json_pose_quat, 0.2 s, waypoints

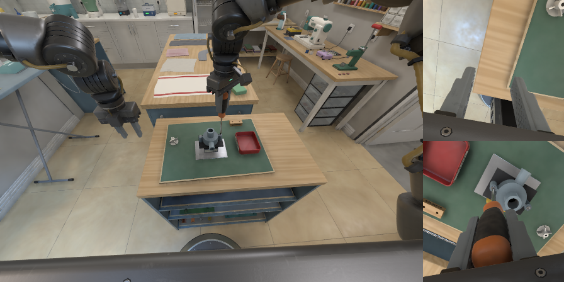R 544 -59 263, 0 -1 -100, -72 69 -1, 29. L 489 272 194, 0 0 -100, 6 -100 0, 43. Base. Head -2 50. Camera 126 -3 568, 65 -3 -76, -4 -100 0
{"right": {"position": [0.544, -0.059, 0.263], "rotation": [0.000, -0.392, 0.920, -0.003], "gripper": 0.029}, "left": {"position": [0.489, 0.272, 0.194], "rotation": [0.001, -1.000, -0.029, 0.001], "gripper": 0.043}, "base": [0.000, 0.000, 0.000], "head": [-0.041, 0.868]}

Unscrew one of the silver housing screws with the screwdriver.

{"right": {"position": [0.545, -0.059, 0.258], "rotation": [-0.001, -0.634, 0.774, 0.003], "gripper": 0.000}, "left": {"position": [0.490, 0.272, 0.193]}}
